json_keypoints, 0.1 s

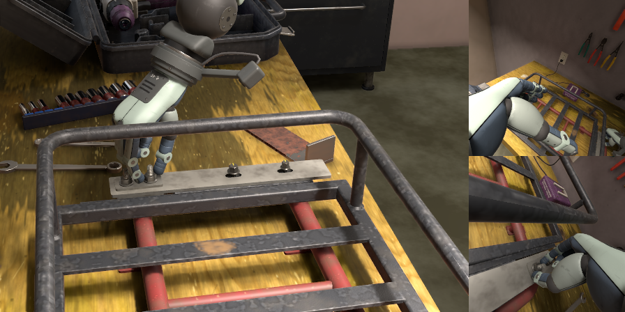R 673 -199 986, 0 0 -100, 99 12 0, 7, tips 13 26 104, 13 53 105, 5 37 62, -8 34 55. L 517 159 1351, 33 -78 -53, -86 -48 17, 81, tips 13 10 103, 18 -89 104, 3 -89 105, -11 -90 102. Camera 1046 505 1470, -50 -71 -50, -83 56 2
{"right": {"points": [672.9, -199.0, 1106.4, 659.9, -200.6, 986.3, 686.3, -197.5, 986.4], "thumb": [12.7, 25.9, 103.9], "index": [12.9, 53.4, 105.0], "middle": [5.5, 36.8, 61.9], "ring": [-8.1, 33.5, 55.1]}, "left": {"points": [477.2, 253.5, 1414.5, 473.3, 135.4, 1359.8, 560.1, 183.3, 1342.8], "thumb": [12.6, 10.3, 103.3], "index": [17.8, -89.0, 104.3], "middle": [3.3, -89.5, 105.3], "ring": [-10.6, -90.1, 102.1]}}

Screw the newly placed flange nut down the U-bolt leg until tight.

{"right": {"points": [672.7, -199.1, 1106.3, 658.1, -200.5, 986.3, 688.1, -197.0, 986.4], "thumb": [13.0, 22.9, 104.5], "index": [12.3, 55.1, 105.2], "middle": [5.4, 37.0, 62.6], "ring": [-8.1, 33.3, 55.8]}, "left": {"points": [476.9, 253.5, 1414.6, 472.9, 135.5, 1359.9, 559.8, 183.3, 1343.0]}}
